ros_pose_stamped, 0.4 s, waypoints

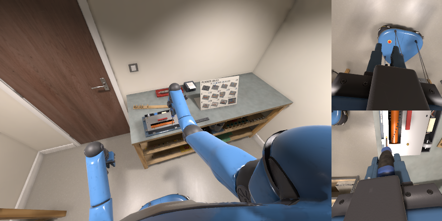R 664 -241 1063, 0 0 -100, 99 15 0, 30. L 415 234 1005, 0 0 -100, 0 -100 0, 22. Base. Head -16 49. Camera 105 -22 1766, 63 -18 -76, -28 -96 0
right_pose: {position: {x: 0.6641, y: -0.2406, z: 1.0628}, orientation: {x: 0.653, y: 0.758, z: -0.001, w: 0.003}}
right_gripper: {position: 0.0298}
left_pose: {position: {x: 0.4146, y: 0.2344, z: 1.0049}, orientation: {x: -1.000, y: 0.001, z: -0.001, w: 0.001}}
left_gripper: {position: 0.0219}
base: {forward: 0.0000, left: 0.0000, turn_left: 0.000}
head: {pan: -0.279, tilt: 0.856}

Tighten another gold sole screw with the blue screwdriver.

right_pose: {position: {x: 0.6642, y: -0.2408, z: 1.0541}, orientation: {x: 0.764, y: 0.645, z: -0.001, w: 0.004}}
right_gripper: {position: 0.0001}
left_pose: {position: {x: 0.4147, y: 0.2346, z: 1.0050}, orientation: {x: -1.000, y: 0.001, z: -0.002, w: 0.001}}
